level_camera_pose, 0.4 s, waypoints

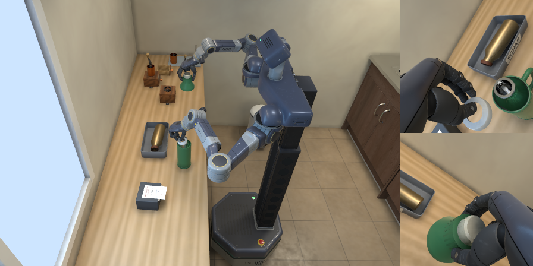R -41 984 1554, 0 100 0, -100 0 7, 50, tips 15 15 124, 24 80 126, 6 80 126, -10 43 56, -22 42 51. L -71 1092 1151, 0 100 0, 84 0 -55, 4, tips 15 -36 125, 24 -56 126, 6 -55 125, -10 -41 61, -22 -40 55. Base. Camera 1346, 2 67 74, 100 -3 0
R490746638500600500400500507050t500500500i500500500m500500500r500500500l500500500 L482773538500600500584500445004t500500500i500500500m500500500r500500500l500500500 B500500500

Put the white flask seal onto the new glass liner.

R490746639500600500400500507035t503541486i498477496m501479495 L480773547499600500578501438000t500496499i499503499m501502499
